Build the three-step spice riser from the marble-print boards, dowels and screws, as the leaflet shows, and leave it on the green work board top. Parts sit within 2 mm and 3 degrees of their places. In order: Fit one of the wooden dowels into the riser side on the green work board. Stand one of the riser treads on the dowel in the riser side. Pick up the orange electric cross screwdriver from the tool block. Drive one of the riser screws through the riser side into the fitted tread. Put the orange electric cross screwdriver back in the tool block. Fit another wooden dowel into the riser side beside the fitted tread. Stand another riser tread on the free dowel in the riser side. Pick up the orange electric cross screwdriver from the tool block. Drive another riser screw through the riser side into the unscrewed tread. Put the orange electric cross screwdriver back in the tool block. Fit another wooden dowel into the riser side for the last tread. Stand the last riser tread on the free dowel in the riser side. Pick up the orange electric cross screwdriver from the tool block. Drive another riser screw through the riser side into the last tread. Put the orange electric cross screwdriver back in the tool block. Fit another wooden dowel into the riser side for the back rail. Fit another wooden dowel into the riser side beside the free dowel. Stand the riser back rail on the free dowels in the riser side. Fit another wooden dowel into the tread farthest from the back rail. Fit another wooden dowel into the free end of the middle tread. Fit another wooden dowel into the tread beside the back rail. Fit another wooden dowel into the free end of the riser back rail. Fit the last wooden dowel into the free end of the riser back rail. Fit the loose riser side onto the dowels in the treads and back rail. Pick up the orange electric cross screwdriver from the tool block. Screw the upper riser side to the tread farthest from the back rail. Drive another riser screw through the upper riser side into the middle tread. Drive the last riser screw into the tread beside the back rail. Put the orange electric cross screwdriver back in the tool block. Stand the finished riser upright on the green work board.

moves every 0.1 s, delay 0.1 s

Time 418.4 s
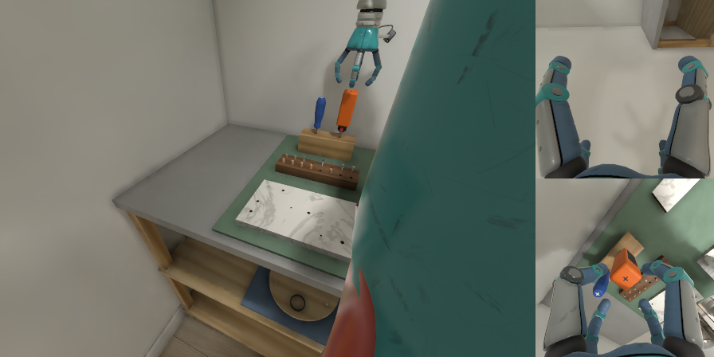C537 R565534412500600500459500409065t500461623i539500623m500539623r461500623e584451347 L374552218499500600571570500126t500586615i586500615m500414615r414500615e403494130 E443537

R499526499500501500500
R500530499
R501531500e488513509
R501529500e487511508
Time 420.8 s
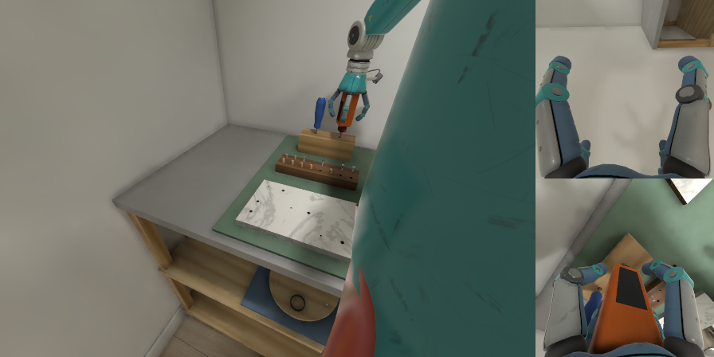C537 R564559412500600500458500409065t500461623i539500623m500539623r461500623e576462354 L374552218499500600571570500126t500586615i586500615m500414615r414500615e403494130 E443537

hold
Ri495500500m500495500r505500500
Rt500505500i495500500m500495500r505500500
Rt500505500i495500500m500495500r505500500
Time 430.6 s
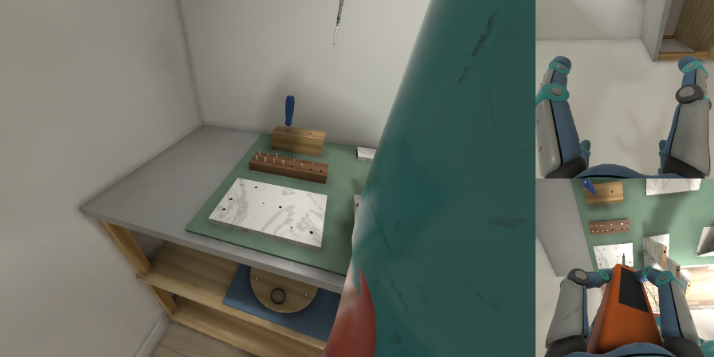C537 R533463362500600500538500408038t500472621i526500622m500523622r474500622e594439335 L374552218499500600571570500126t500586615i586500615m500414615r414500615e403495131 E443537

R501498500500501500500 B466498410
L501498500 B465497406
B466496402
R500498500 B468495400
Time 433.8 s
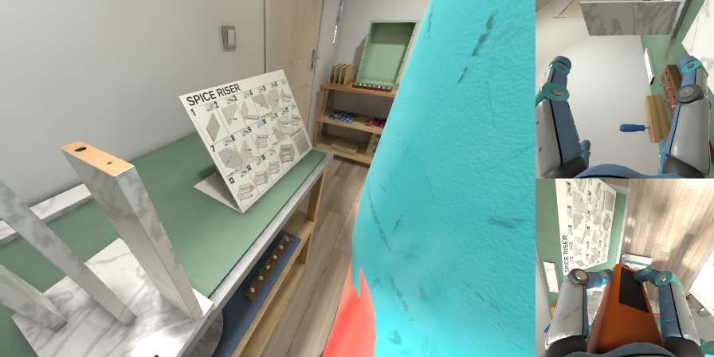C537 R533464362500600500538500408038t500472621i526500622m500523622r474500622e594439335 L375552218499500600571570500126t500586615i586500615m500414615r414500615e404495130 E443537

hold
hold
hold
R500498500
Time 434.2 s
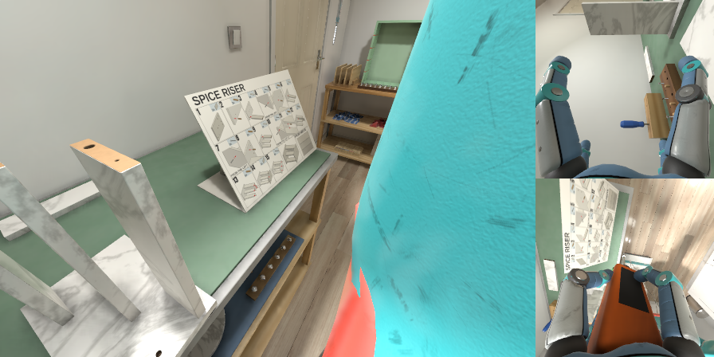C537 R533464362500600500538500408038t500472621i526500622m500523622r474500622e593439336 L375552218499500600571570500126t500586615i586500615m500414615r414500615e403495130 E443537

hold
hold
hold
hold
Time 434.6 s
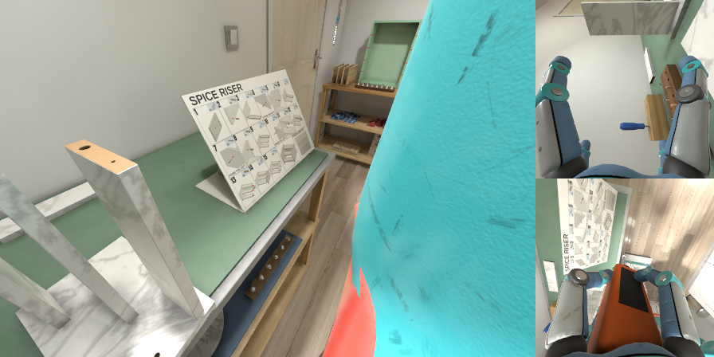C537 R533464362500600500538500408038t500472621i526500622m500523622r474500622e594439335 L375552218499500600571570500126t500586615i586500615m500414615r414500615e403495130 E443537

B500500500 E502500
E515501
E540503
E573505
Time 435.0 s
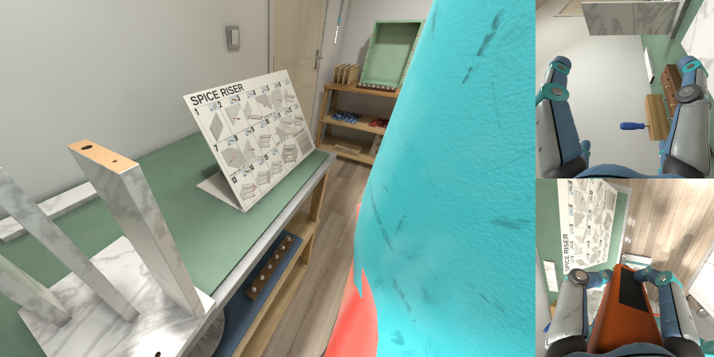C537 R535464362500600500537500407038t500472621i526500622m500523622r474500622e595439334 L375552220501500600571570499126t500586615i586500615m500414615r414500615e402495132 E444537

E604507
E629508
E646509
E651510
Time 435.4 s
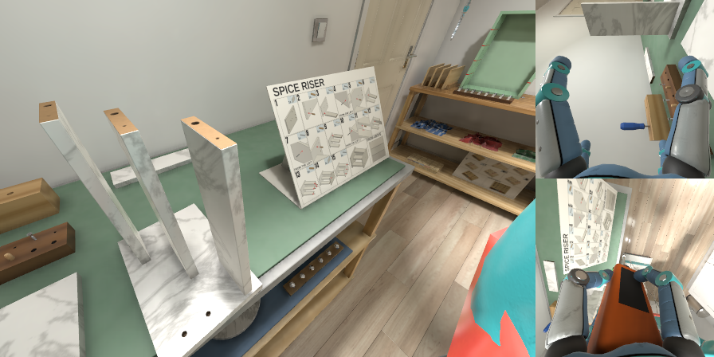C538 R583463339500600500499500400038t500472621i526500622m500523622r474500622e628439291 L381551268539500592566570473126t500586615i586500615m500414615r414500615e373494176 E466538

E645509
E627508
E602506
E569504
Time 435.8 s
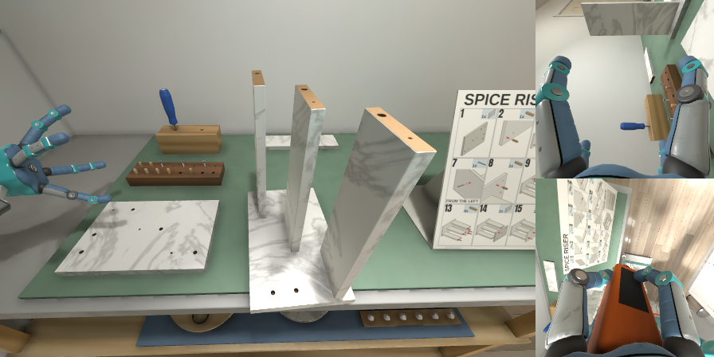C541 R632462270500600500440500420038t500472621i526500622m500523622r474500622e640438204 L427551331585500552537570439126t500586615i586500615m500414615r414500615e367493262 E502541

hold
hold
hold
hold
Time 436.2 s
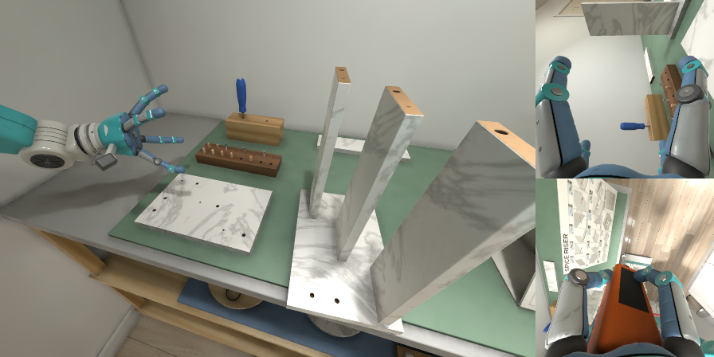C541 R638462238500600500423500436038t500472621i526500622m500523622r474500622e631437172 L453550346595500531522570432126t500586615i586500615m500414615r414500615e378493292 E515541

hold
hold
hold
R499500499 L500501499e498506496
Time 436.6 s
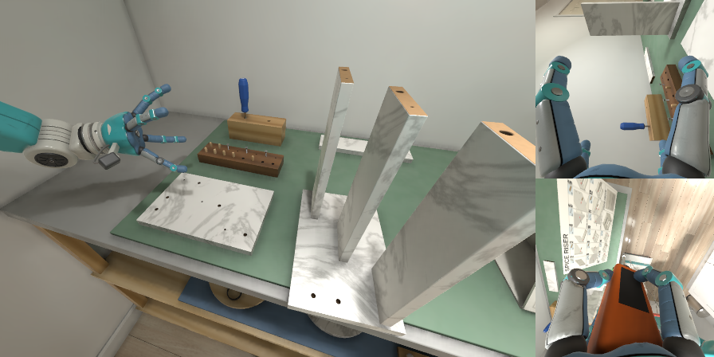C542 R638462237500600500423500436038t500472621i526500622m500523622r474500622e630437171 L454550346595500530521570432126t500586615i586500615m500414615r414500615e378493293 E516541

R499506499e495502498 L500508499e495519490
R500515499e492505496 L499516499e493530487
R499521499e490507496 L499522499e495536487
R499521500e490507496 L500523500e497535489
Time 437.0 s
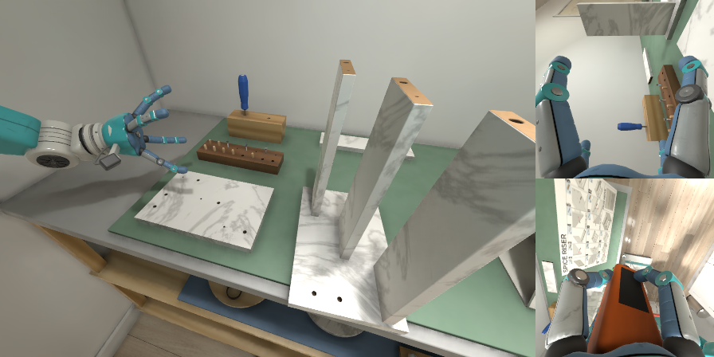C541 R638462237500600499423499436038t500472621i526500622m500523622r474500622e628435170 L454551346595500530521570432126t500586615i586500615m500414615r414500615e377497289 E516541

R500519500e490507497 L500521500e497533490
R500513500e491509499 L499515500e495528490
R499505499e492502499 Le496518492
Re495497499 L499500499
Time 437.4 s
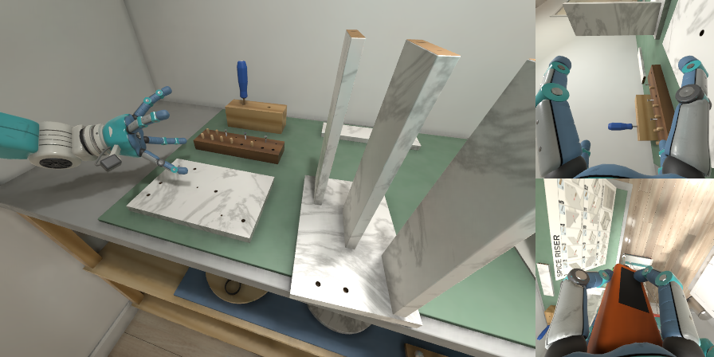C542 R638462237500600499423499436038t500472621i526500622m500523622r474500622e624429169 L454551346595500530521570432126t500586615i586500615m500414615r414500615e375501285 E516541

hold
hold
hold
L506499498500501501500
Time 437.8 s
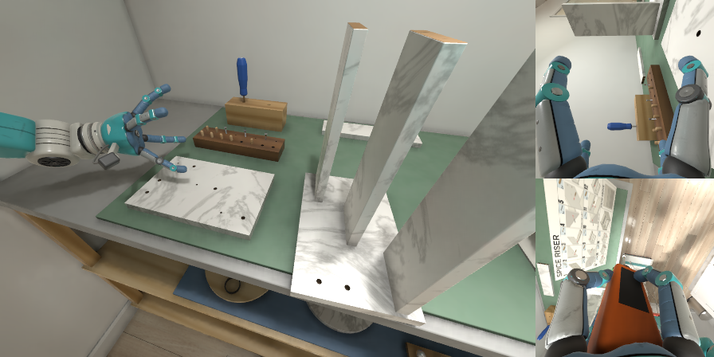C541 R638462237499600500423499436038t500472621i526500622m500523622r474500622e623427169 L454550346595500530521571432126t500586615i586500615m500414615r414500615e374502284 E516541

L513499496500503502500t500504497i504500497m500496497r496500497
L524498494500506504500t500510492i511500493m500489493r490500493
L533498491499509506500i510500493m500490493r490500493
L541498489499511507500
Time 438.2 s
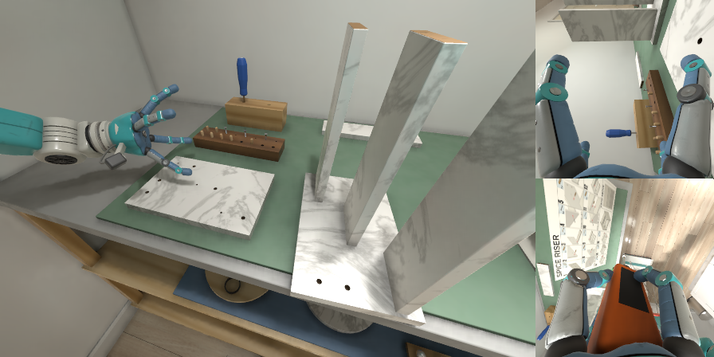C541 R638462237500600500423499436038t500472621i526500622m500523622r474500622e623427169 L460550344597503525516571431126t500590612i590500613m500410613r411500613e376502286 E516541

L545498488500512508500
L548498487500512509500
L548498487500512509500
L548498487499513508500
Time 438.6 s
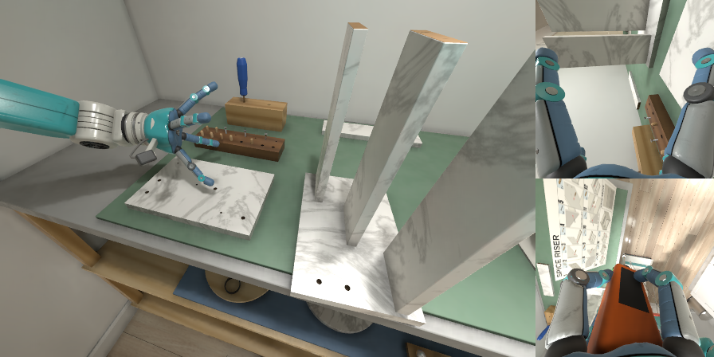C542 R638462237500600500423499436038t500472621i526500622m500523622r474500622e623427169 L479550339599515508495571430126t500596607i596500608m500404608r404500608e384499295 E516541

L547498487499513508500
L544498488500512508500
L537498490500510507500
L526498493500507505500
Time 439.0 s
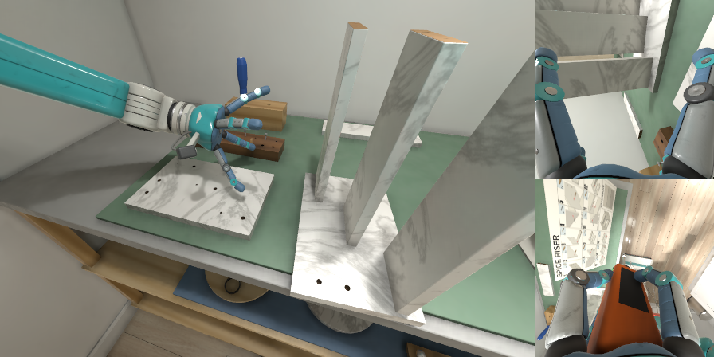C542 R638462237500600500423499436038t500472621i526500622m500523622r474500622e623427169 L499550332596526489474569432126t500596607i596500608m500404608r404500608e398495306 E516541

L517499495500504503500
L507499497500502501500
hold
L499498499
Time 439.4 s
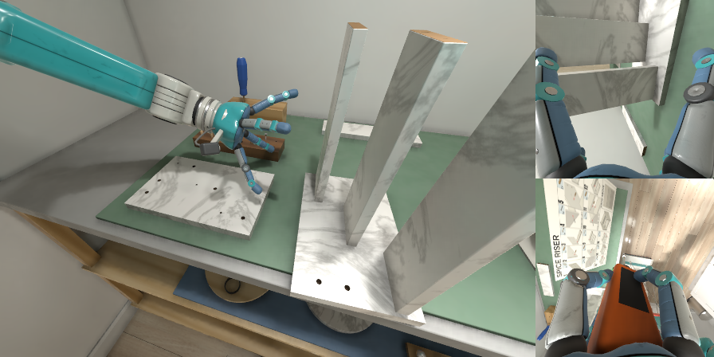C542 R638462237500600500423499436038t500472621i526500622m500523622r474500622e623427169 L508550330593531482465567435126t500596607i596500608m500404608r404500608e406492310 E516541

hold
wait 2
L503500499499500498500
L508502499499501495500
L515505498498502491500
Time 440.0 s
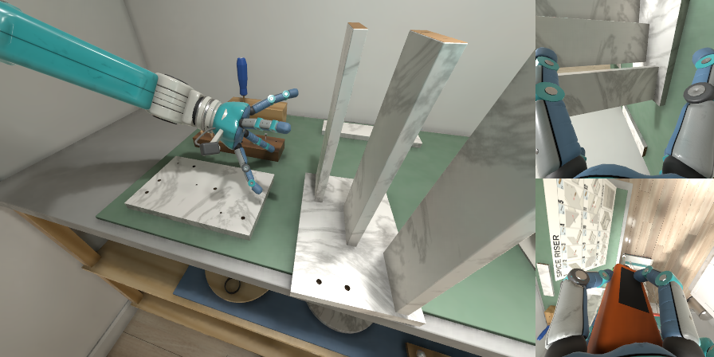C542 R638462237500600500423499436038t500472621i526500622m500523622r474500622e623427169 L508550330594530482466567434126t500596607i596500608m500404608r404500608e406493310 E516541

L521507497497502487500
L524508496497502485500
L525508496497502486500
L524506495498501489500
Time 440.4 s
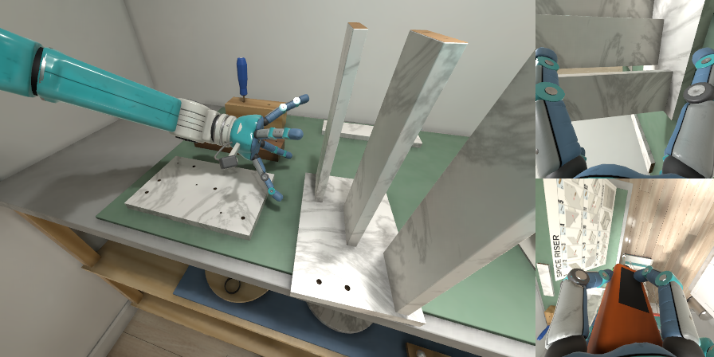C542 R638462237500600500423499436038t500472621i526500622m500523622r474500622e623427169 L516553329597512478476570433126t500596607i596500608m500404608r404500608e415505307 E516541

L522503495499501492500
L518501496
L515499496
L510498497
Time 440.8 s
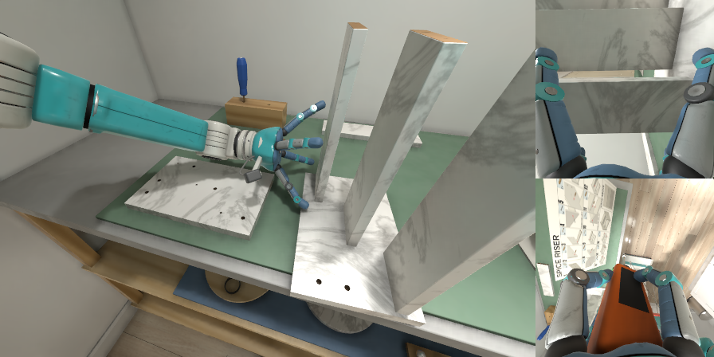C542 R638462237500600500423499436038t500472621i526500622m500523622r474500622e623427169 L526555327597500476483571431126t500596607i596500608m500404608r404500608e427513303 E516541

L507498498
hold
hold
L500499499t500497502i495500503m500505503r503500502
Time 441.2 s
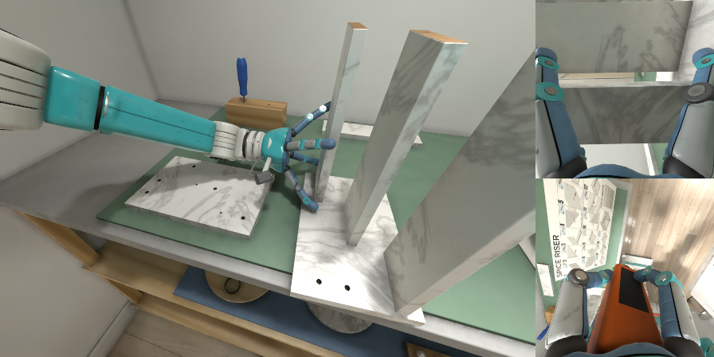C542 R638462237500600500423499436038t500472621i526500622m500523622r474500622e623427169 L529555327597500477483571431126t500596607i596500608m500404608r404500608e430514303 E516541

Lt500496503i494500504m500506504r504500503
Lt500495504r504500503
Lt500496504i495500504m500505504r504500503
Lt500496504i495500504m500505504r504500502
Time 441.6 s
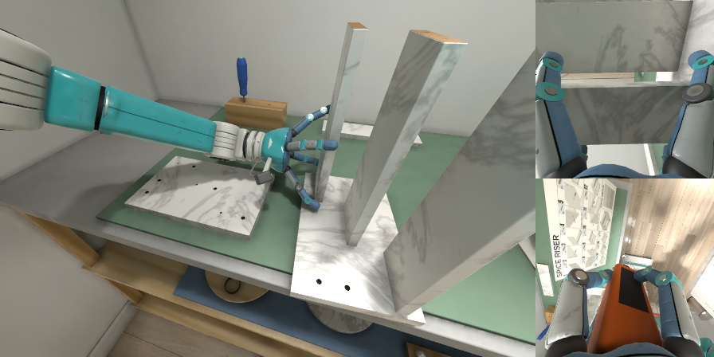C542 R638462237500600500423499436038t500472621i526500622m500523622r474500622e623427169 L529555327597500477483571431126t500592610i591500611m500409611r407500610e430514303 E516541

Lt500495504i496500503m500504503
Lt500493505i496500503m500504503r503500502
Lt500493505i493500505m500507505r505500504
Lt500494504i493500504m500507504
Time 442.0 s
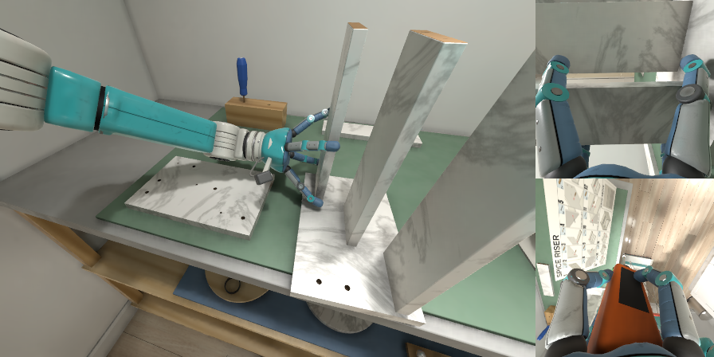C542 R638462237500600500423499436038t500472621i526500622m500523622r474500622e623427169 L529555327597500477483571431126t500586615i587500615m500414615r411500613e430514303 E516541

Lt500495503i493500504m500507504r507500504
Lt500495503i493500504m500507504r507500505
Lr507500504
Lt500497502i495500503m500505503r505500503
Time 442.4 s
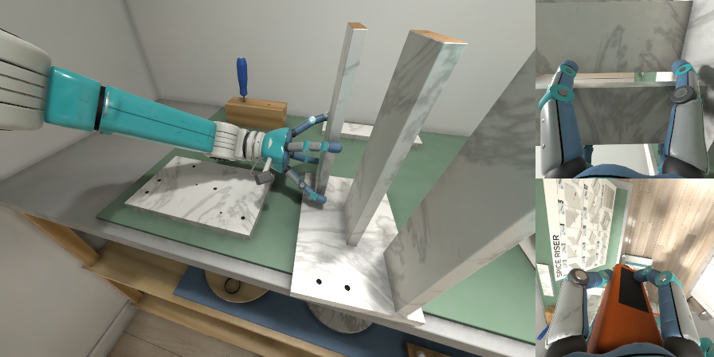C542 R638462237500600500423499436038t500472621i526500622m500523622r474500622e623427169 L529555327597500477483571431126t500579619i579500620m500421620r418500617e430514303 E516541

Lt500497502i495500503m500501501r507500504
Lt500497502i495500502
Lt500496502i495500501r505500503
Lt500496501i495500500r506500501
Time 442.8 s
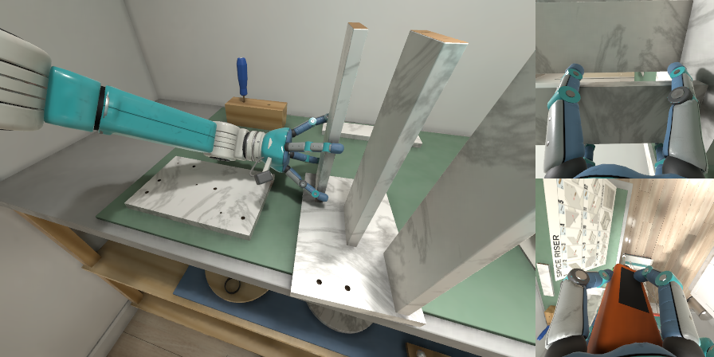C542 R638462237500600500423499436038t500472621i526500622m500523622r474500622e623427169 L529555327597500477483571431126t500576622i573500623m500423621r424500622e430514303 E516541

Lt500496501i495500500r506500501
Lt500497500i496500500r499500500
Lt500498500i495500500r497500500
Lt500496500i495500500
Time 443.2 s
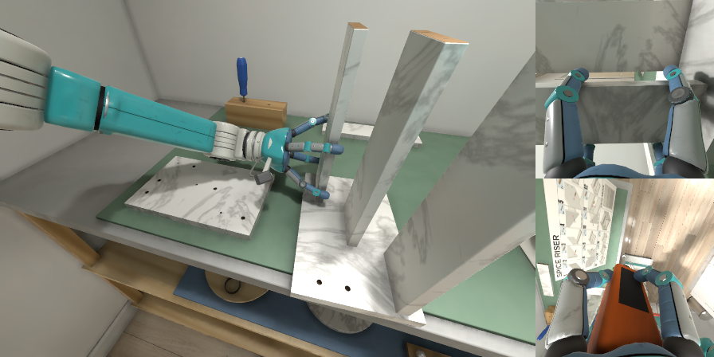C542 R638462237500600500423499436038t500472621i526500622m500523622r474500622e623427169 L529555327597500477483571431126t500571623i567500623m500423621r429500623e430514303 E516541

Lt500495500i501500500
hold
Lt500493502i486500502m500516505r515500504
Lt500473503i455500498m500547506r546500505
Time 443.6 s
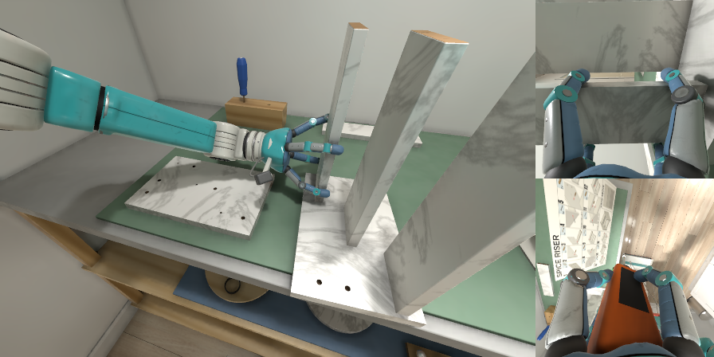C542 R638462237499600500423499436038t500472621i526500622m500523622r474500622e623427169 L529555327597500477483571431126t500567623i566500623m500423621r425500623e430514303 E516541

Lt500454498i433500483m500573495r572500493
Lt500448494i429500475m500576487r576500485
Lr573500485
Lm500573487
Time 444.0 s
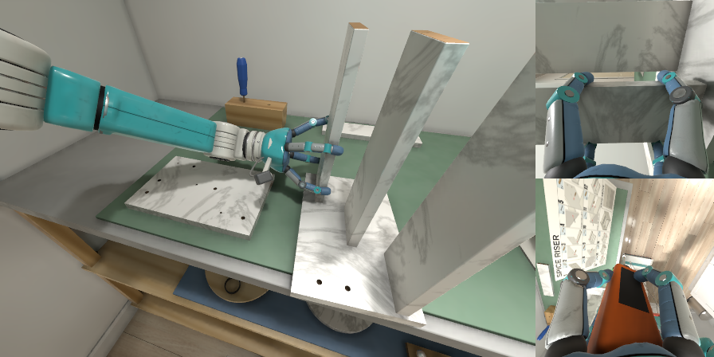C542 R638462237500600500423499436038t500472621i526500622m500523622r474500622e623427169 L529555327597501477483571431117t500563624i560500624m500432623r435500625e430514303 E516541

L499498500500500499500
Li431501475r573501485
R500497499
R500492499e496490500 L499493499e500498498
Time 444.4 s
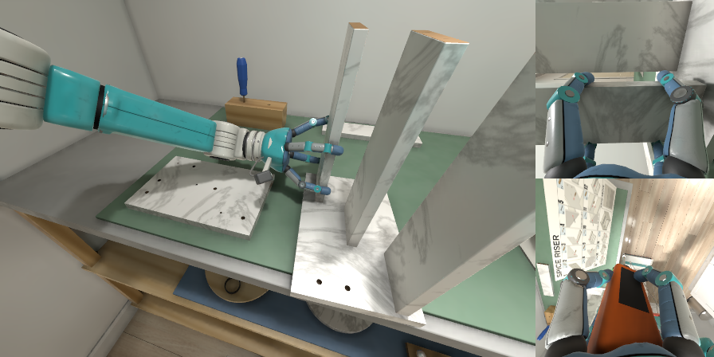C542 R638462237499600500423499436038t500472621i526500622m500523622r474500622e623427169 L529555327597501477483571431117t500563624i560500624m500433623r435500625e430513304 E516541

R499484499500500499500e493478499 L499485499i431501475r573501485e500492496
R498477499e492470499 L500475499i431501475m501572488r573501485e500485496
R498474499e493470500 L501470499i430501474m501572487r573502485e499481498
R500474498e494472501 L501468498496500498500i430502474m501572487r573502485e497481499
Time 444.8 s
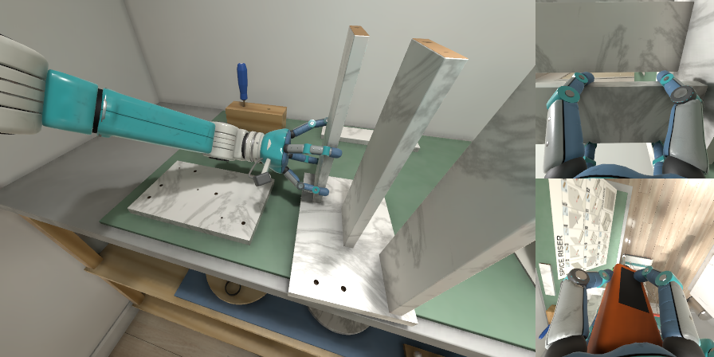C542 R638461237500600499423500436038t500472621i526500622m500523622r474500622e621425168 L529556327597502477483572433116t500563624i560500624m500433624r434500624e429515302 E516541

R500478498e495474500 L500474499495500498500i430502474m501572487r573502485e499484497
R499485499e495478499 L499482498495500498500i430502474m501572487r573502485e503489495
Re497488499 Li430502474m501571487r573502485e504498495
L500495498495500498500i430502474m501571487r573503485
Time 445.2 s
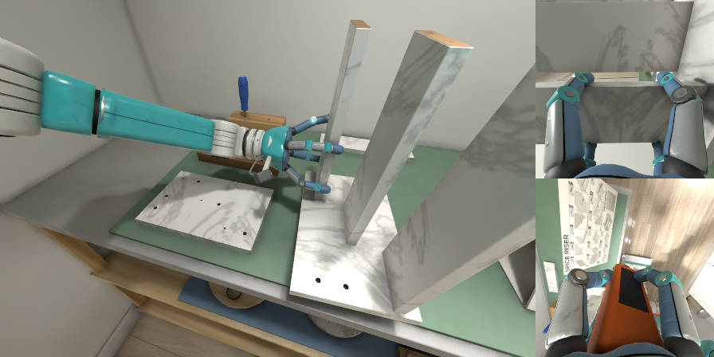C542 R638461237500600499423500436038t500472621i526500622m500523622r474500622e618422168 L529555327597501477483572432116t500563624i560500624m500433624r434500624e428516302 E516541

Li430502474m501571488r573503485
Li430503474m501571488r573503485
Li430503474m501571488r573503485
L499496498496500498500i430503474m501571488r573503485
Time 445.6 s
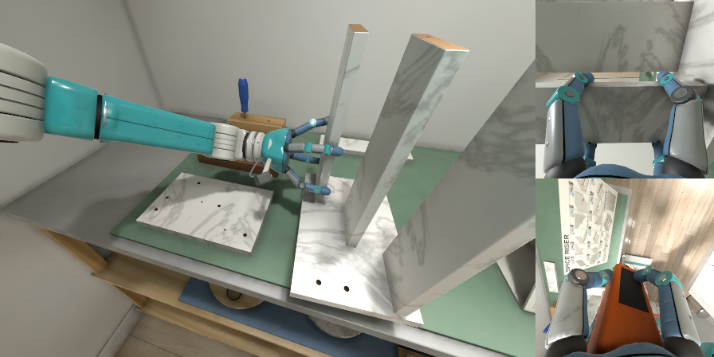C542 R638462237500600499423500436038t500472621i526500622m500523622r474500622e618422168 L529555327597501477483571432116t500563624i560500624m500433624r434500624e429516301 E516541

Li430503474m502571488r573504485
Li430503474m502571488r573504485
Li430503474m502571488r573504485
L500495499i430503474m502570488r573504485
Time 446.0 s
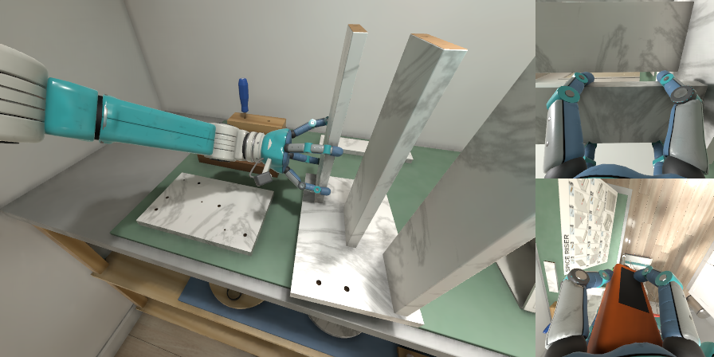C542 R638462237500600499423500436038t500472621i526500622m500523622r474500622e618422168 L529556327597500477484571431116t500563624i560500624m500433624r434500624e429517301 E516541

L500492499i430504474m502570488r573504485
L500487499497500498500i430504474m502570488r572504485
L500482501503500497500i430504474m502570489r572504485
L500477504509500495500i430504474m502570489r572504485
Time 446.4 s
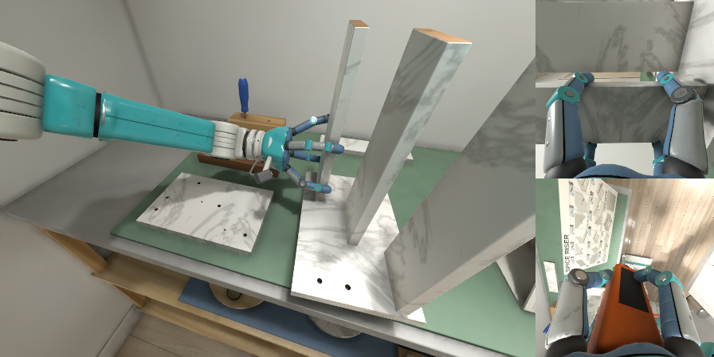C542 R638462237500600499423500436038t500472621i526500622m500523622r474500622e618422168 L529554327597500477484571432116t500563624i560500624m500433624r434500624e428516301 E516541

L500476507516500494500i430504474m502570489r572505485
L501474508521500493500i429504474m502569489r572505486
L501472507525500492500i429504474m502569489r572505486
L501468504527500491500i429504474m502569490r572505486
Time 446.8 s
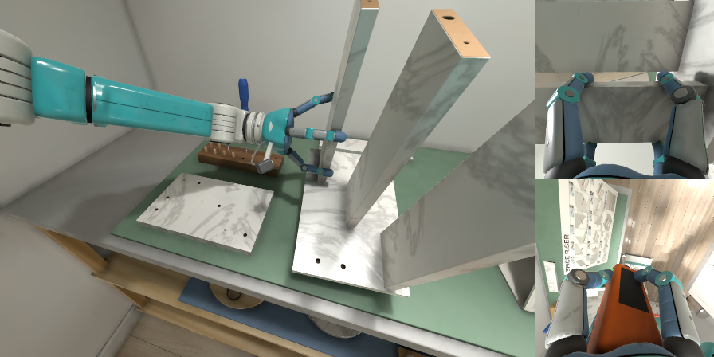C542 R638462237500600499423500436038t500472621i526500622m500523622r474500622e618422168 L530545330597500477489588454116t500563624i560500624m500433624r434500624e426513303 E516541

L500468500527500491500i429504474m502569490r572505486
L499469497527499491500i429504474m502568490r572505486
L497474493527499491500i429504474m502568490r572505486
L496480490528500491500i429505474m502568490r571505486
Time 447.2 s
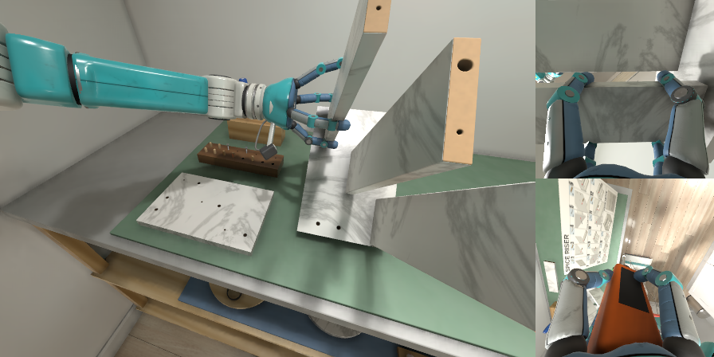C542 R638462237500600499423500436038t500472621i526500622m500523622r474500622e618422168 L530533331597500477500600499117t500563624i560500624m500433624r434500625e421510305 E516541

L496486487528500491500i429505474m502568490r571506486
L496490485528500491500t500449493i429505474m502567490r571506486
L495491481528500491500i429505474m503567491r571506486
L494490478529500491500i429505474m503567491r571506486
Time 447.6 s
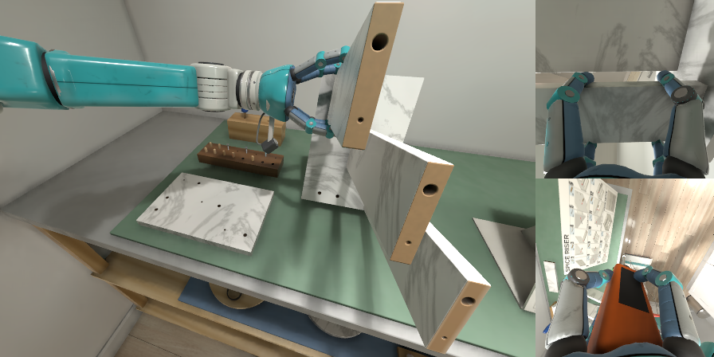C542 R638462237500600499423500436038t500472621i526500622m500523622r474500622e618422168 L529528326597500477511589544117t500563624i560500624m500433624r435500625e416512303 E516541

L494486477529499491500i429505474m503567491r571506486
L494482477528499491500i429505473m503567491r570506486
L494477474529500491500i429505473m503566491r570506486
L494476472531500491500i429505473m503566491r570507486
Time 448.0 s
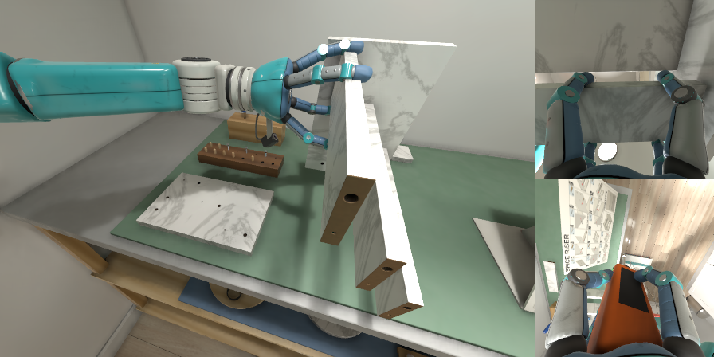C542 R638462237500600499423500436038t500472621i526500622m500523622r474500622e618422168 L526524317597500478518560578117t500563624i560500624m500433624r435500625e409515299 E516541

L493479471532500491500i429505474m503566492r570507487
L493484471532500490500i429505474m503566492r570507487
L493492471532500490500i429505474m503566492r570507487
L494500471532500491500i429506474m503565492r569507487
